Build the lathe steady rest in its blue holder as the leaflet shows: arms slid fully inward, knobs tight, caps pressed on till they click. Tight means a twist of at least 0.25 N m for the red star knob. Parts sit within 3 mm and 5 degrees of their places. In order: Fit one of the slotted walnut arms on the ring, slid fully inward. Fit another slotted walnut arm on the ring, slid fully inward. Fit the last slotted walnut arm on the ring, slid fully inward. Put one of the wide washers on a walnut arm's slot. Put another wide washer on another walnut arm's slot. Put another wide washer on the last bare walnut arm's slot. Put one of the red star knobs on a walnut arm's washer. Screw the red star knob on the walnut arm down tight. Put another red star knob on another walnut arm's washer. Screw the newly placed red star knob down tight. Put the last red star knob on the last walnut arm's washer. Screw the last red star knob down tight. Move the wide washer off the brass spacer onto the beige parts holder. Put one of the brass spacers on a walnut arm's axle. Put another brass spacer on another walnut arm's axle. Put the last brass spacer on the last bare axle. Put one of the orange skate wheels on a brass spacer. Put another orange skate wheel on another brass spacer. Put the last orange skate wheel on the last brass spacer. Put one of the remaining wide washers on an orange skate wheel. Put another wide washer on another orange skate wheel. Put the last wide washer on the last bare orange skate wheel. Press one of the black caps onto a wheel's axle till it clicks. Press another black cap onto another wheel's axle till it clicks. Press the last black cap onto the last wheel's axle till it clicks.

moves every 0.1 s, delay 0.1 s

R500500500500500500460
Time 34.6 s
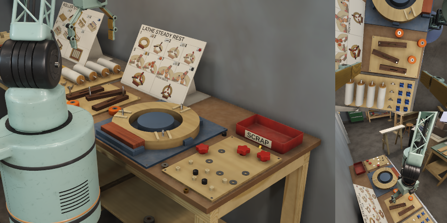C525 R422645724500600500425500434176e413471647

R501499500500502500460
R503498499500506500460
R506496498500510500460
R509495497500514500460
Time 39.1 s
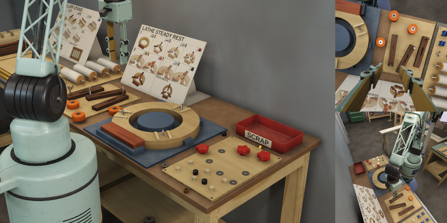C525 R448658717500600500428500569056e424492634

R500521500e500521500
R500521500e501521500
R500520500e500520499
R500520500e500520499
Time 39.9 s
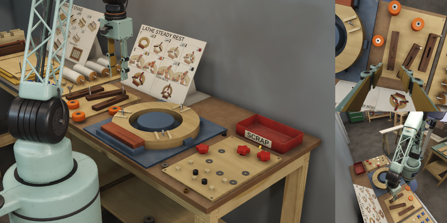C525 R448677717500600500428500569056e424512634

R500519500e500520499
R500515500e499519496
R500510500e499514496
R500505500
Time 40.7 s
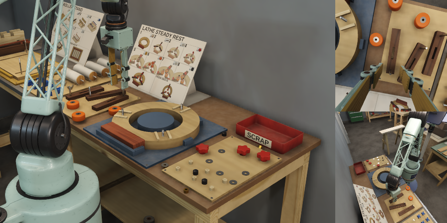C525 R448685717500600500428500569056e424520633

R497507498
R495515495
R493522493
R493525492
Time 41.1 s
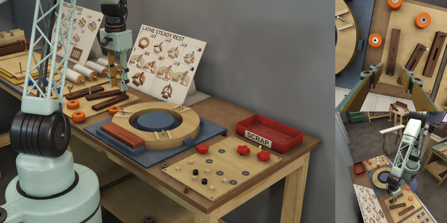C525 R447688716500600500428500569056e424521634

R495523495
R498519497
R500513499501500501500
R500510499
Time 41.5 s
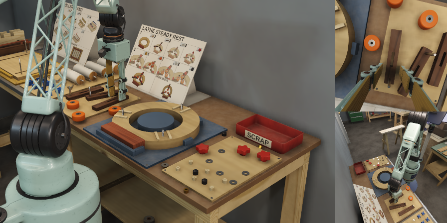C525 R444698714500600500428500569056e425524640

R500506500
hold
hold
R500499500500500500467
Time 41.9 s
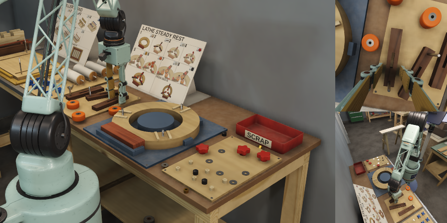C525 R445701714500600500428499569056e425525641

R500500500
hold
hold
hold
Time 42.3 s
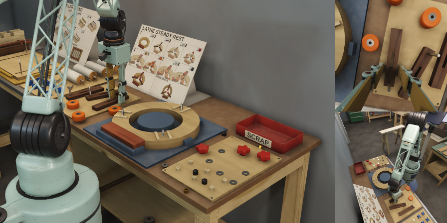C525 R444701714500600500428499569044e425525641

hold
R500498500
R500489500
R500479500
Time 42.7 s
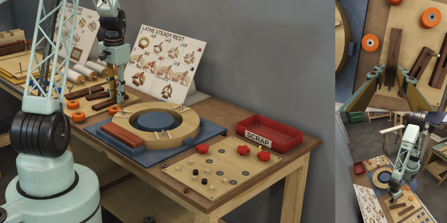C525 R444700714500600500428499569033e425524640

R500476499
R500479500
R500487500
hold
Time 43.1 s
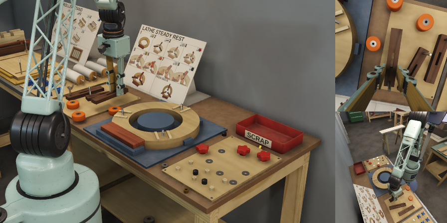C525 R444691713500600501428499569033e423521634

hold
hold
R503498494500504500500
R506495486500507500500
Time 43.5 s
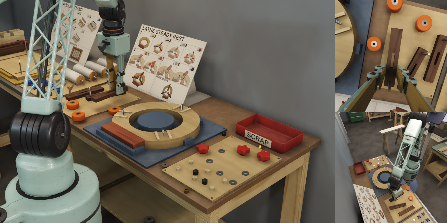C525 R445690713500600500428500570033e423520633

R509492477500511500500
R511491471499514500500
R513490467499516500500
R514489465499517500500
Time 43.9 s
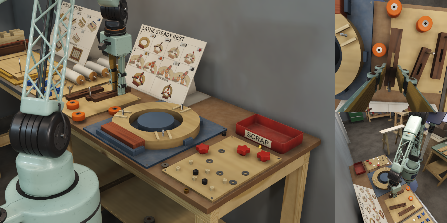C525 R448687705500600501440499580033e424517626

R514489464498518500500
R514490465498518499500
R514490465498518499500
R513489465498517499500
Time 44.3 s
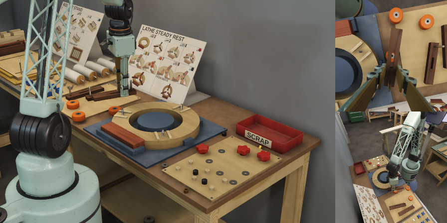C525 R455682687499600502467498594033e424511609

R513489465497517500500
R514490465497518500500
R514491466498518499500
R513492466498517499500
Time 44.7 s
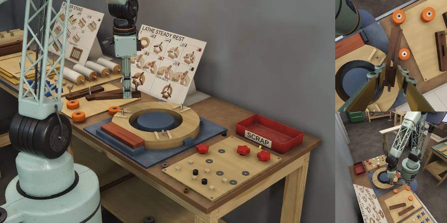C525 R461678672499600502493498600033e423507597

R512496470498517499500
R510503474498517500500
R507510481498517500500
R505516488498515499500
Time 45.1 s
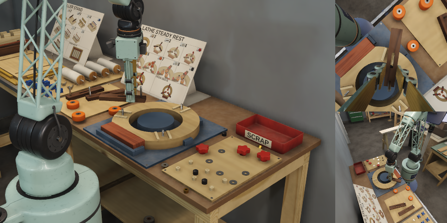C525 R466677661499600502516498599033e422506591

R503518495498509499500
R501515498499504499500
R500508500
R499502500500500500500
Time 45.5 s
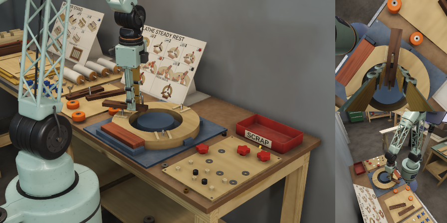C525 R467684657500600500532500595033e426508596

hold
hold
R500502500
R500505499
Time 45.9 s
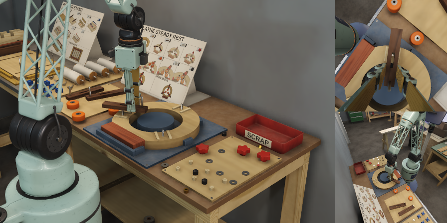C525 R467684657500600500531500595033e426508596

R500510499
R500513500
R500514500
R500510499
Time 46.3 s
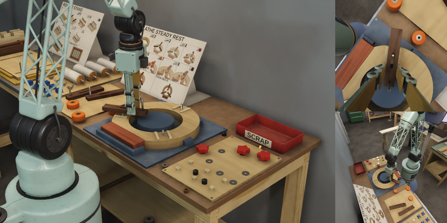C525 R467688657500600500531500595033e428509599

R500505500
hold
hold
hold
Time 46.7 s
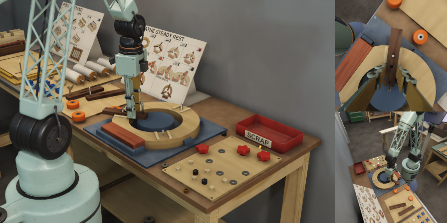C525 R467691657500600500531500595033e430510601

R503500499
R505499498
R504499498
hold
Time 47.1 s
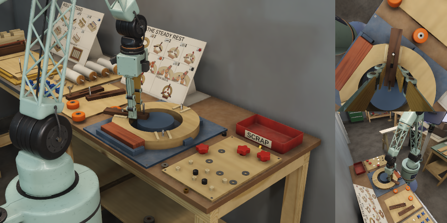C525 R468691656499600500531500595033e430510601

R501500500
hold
R501501500500500500515
hold
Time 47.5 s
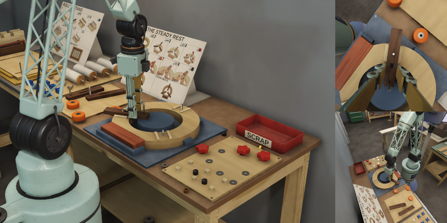C525 R468691656500600500531500595033e430510601

hold
hold
R500498500500500499508
R500490500
